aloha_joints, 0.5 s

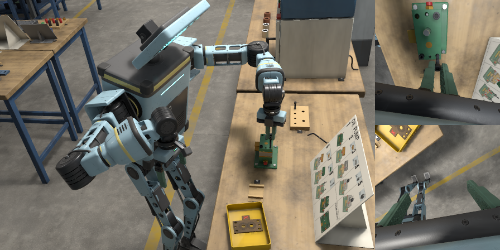R joints 119 74 -83 121 -73 108 -130, 340 -360 320, -1 0 -100, 0 -100 0, 110. L joints 101 31 -93 94 91 -84 158, 488 130 158, 1 -6 -100, 100 9 0, 12. Torso joints 503. Base. Camera 956 -1090 1196, -48 65 -59, 85 52 -11
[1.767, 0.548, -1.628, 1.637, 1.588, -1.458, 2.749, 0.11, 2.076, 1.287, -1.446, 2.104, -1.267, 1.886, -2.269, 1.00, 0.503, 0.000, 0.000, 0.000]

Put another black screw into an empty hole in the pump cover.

[1.731, 0.546, -1.641, 1.631, 1.557, -1.430, 2.747, 0.00, 2.076, 1.287, -1.446, 2.104, -1.267, 1.886, -2.269, 1.00, 0.503, 0.000, 0.000, 0.000]
